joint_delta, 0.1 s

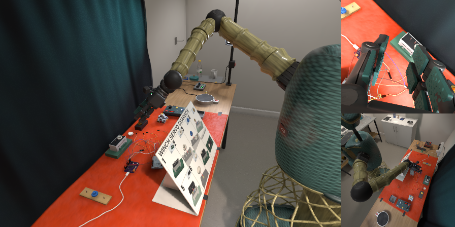R joints 130 46 44 122 53 44 84, 784 -180 240, 72 14 -68, 19 -98 0, 39. Torso joints 578. Base. Camera 594 616 701, 5 -87 -50, -100 -3 -5

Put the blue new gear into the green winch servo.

R470450521460497489513499
